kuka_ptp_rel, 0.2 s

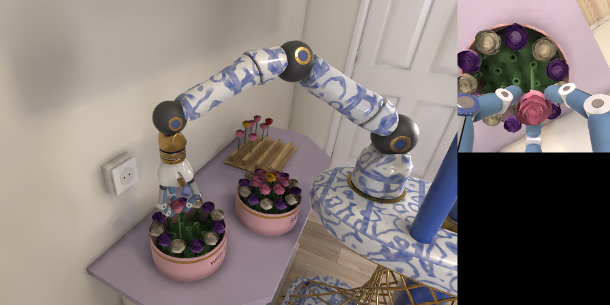R joints -21 54 39 69 -33 68 34, 491 386 213, 0 0 -100, 89 45 0, 30, tips 0 -23 146, 20 11 146, -20 12 146. Torso joints 583. Base. Camera 96 815 725, 43 -74 -52, -86 -51 3

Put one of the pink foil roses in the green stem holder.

PTP_REL {A1 -0.46, A2 1.89, A3 -1.08, A4 0.49, A5 -0.70, A6 -2.46, A7 0.37}
GRIP(15.3)
